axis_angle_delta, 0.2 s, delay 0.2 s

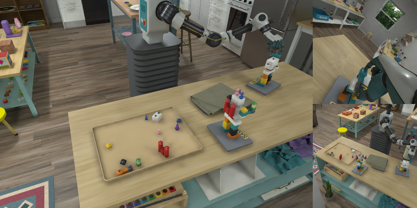R 602 -542 233, 6 -21 -98, 24 -95 22, 40, tips 15 10 125, 15 86 125, 6 45 62, -11 42 56, -22 42 51. Base. Camera -593 -1459 833, 30 73 -62, 92 -38 -1

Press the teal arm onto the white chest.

position: 0.0 0.0 -1.3; rotation: 0.59 -0.45 -0.67 0.2; gripper: 2.5; thumb: 0.1 1.9 -0.2; index: 0.1 -1.9 -0.2; middle: 0.0 0.0 0.0; ring: 0.0 0.0 0.0; little: 0.0 0.0 0.0
base: 0.0 0.0 0.0
